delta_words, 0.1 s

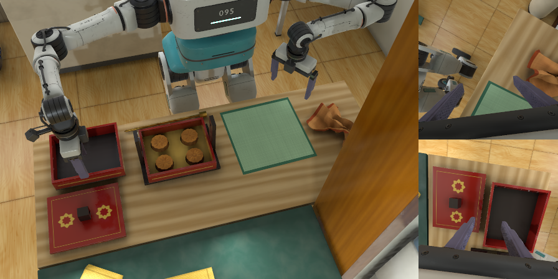R -367 1104 640, 0 100 -1, -24 1 97, 68. L 294 1164 994, 6 100 8, 78 0 -62, 128. Base. Camera 1227, 0 84 55, 100 -1 0

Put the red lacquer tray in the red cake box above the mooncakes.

R down 34 tipaway 0 close 38 L right 0 B500500500
